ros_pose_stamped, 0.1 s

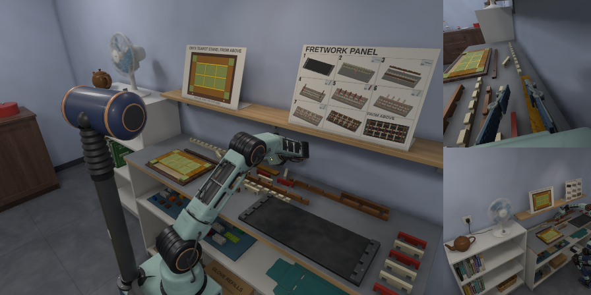R 657 195 65, 11 89 -45, 99 -5 14, 40. Base. Camera -286 -521 694, 63 64 -43, 70 -72 -4
pose: {position: {x: 0.6571, y: 0.1954, z: 0.0652}, orientation: {x: -0.591, y: -0.614, z: -0.418, w: 0.314}}
gripper: {position: 0.0399}
base: {forward: 0.0000, left: 0.0000, turn_left: 0.000}

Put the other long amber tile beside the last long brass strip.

pose: {position: {x: 0.6845, y: 0.1842, z: 0.0532}, orientation: {x: -0.621, y: -0.587, z: -0.389, w: 0.344}}
